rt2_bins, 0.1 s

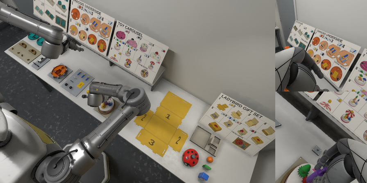R 523 -2 926, -3 2 -100, 99 15 -2, 10, tips 16 37 135, 26 65 136, 6 62 135, -11 45 61. L 602 200 1263, 55 -27 -79, -44 -90 0, 15, tips 15 -29 134, 16 -73 135, 7 -47 80, -11 -43 71. Base. Camera 201 -449 2015, 41 24 -88, 57 -82 4

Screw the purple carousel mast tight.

0 129 128 128 126 127 87 255 128 128 128 128 128 128 128 128 128 128 128 128 128 129 128 128 128 128 219 128 128 128 128 128 128 128 128 128 128 128 128 128 128 128
